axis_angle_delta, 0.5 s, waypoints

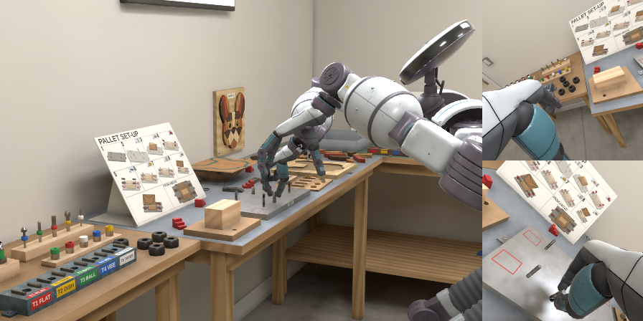R 641 -143 59, 0 -20 -98, 93 -36 7, 0, tips 21 44 153, 24 72 155, 9 55 80. L 572 329 228, 1 0 -100, -100 0 -1, 119, tips 22 14 152, 30 -130 154, 6 -130 154. Base. Camera 542 1976 555, 10 -98 -18, -100 -10 -1

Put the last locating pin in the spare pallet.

right position: 0.0 0.0 -1.0; thumb: 0.0 0.7 -0.2; index: 0.1 -0.7 -0.2; middle: 0.0 0.0 0.0
